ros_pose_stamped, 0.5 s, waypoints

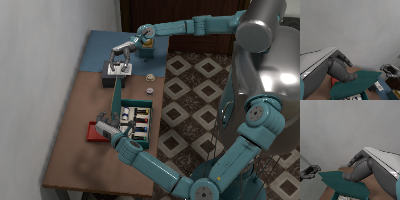R 587 -110 1096, -2 95 -31, 100 2 0, 14, tips 15 26 125, 15 67 126, 6 44 74. L 584 131 1092, 1 -95 -31, -100 -1 0, 14, tips 15 -27 124, 15 -68 126, 6 -44 74. Base. Camera 349 962 2213, 6 -63 -77, -100 -9 0
right_pose: {position: {x: 0.5869, y: -0.1102, z: 1.0958}, orientation: {x: -0.567, y: -0.578, z: -0.412, w: 0.418}}
right_gripper: {position: 0.0140}
right_thumb: {thumb_x: 0.0154, thumb_y: 0.0264, thumb_z: 0.1246}
right_index: {index_x: 0.0155, index_y: 0.0672, index_z: 0.1258}
right_middle: {middle_x: 0.0061, middle_y: 0.0436, middle_z: 0.0743}
left_pose: {position: {x: 0.5841, y: 0.1314, z: 1.0921}, orientation: {x: 0.576, y: -0.569, z: 0.416, w: 0.415}}
left_gripper: {position: 0.0141}
left_thumb: {thumb_x: 0.0148, thumb_y: -0.0265, thumb_z: 0.1245}
left_index: {index_x: 0.0153, index_y: -0.0675, index_z: 0.1256}
left_middle: {middle_x: 0.0061, middle_y: -0.0437, middle_z: 0.0742}
base: {forward: 0.0000, left: 0.0000, turn_left: 0.000}

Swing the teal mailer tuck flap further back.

right_pose: {position: {x: 0.5880, y: -0.1026, z: 1.0932}, orientation: {x: -0.568, y: -0.577, z: -0.413, w: 0.416}}
right_gripper: {position: 0.0142}
right_thumb: {thumb_x: 0.0156, thumb_y: 0.0263, thumb_z: 0.1246}
right_index: {index_x: 0.0153, index_y: 0.0675, index_z: 0.1258}
right_middle: {middle_x: 0.0060, middle_y: 0.0437, middle_z: 0.0747}
left_pose: {position: {x: 0.5838, y: 0.1312, z: 1.0927}, orientation: {x: 0.576, y: -0.568, z: 0.417, w: 0.414}}
left_gripper: {position: 0.0137}
left_thumb: {thumb_x: 0.0150, thumb_y: -0.0265, thumb_z: 0.1245}
left_index: {index_x: 0.0152, index_y: -0.0677, index_z: 0.1257}
left_middle: {middle_x: 0.0060, middle_y: -0.0437, middle_z: 0.0741}
base: {forward: 0.0000, left: -0.0003, turn_left: 0.000}
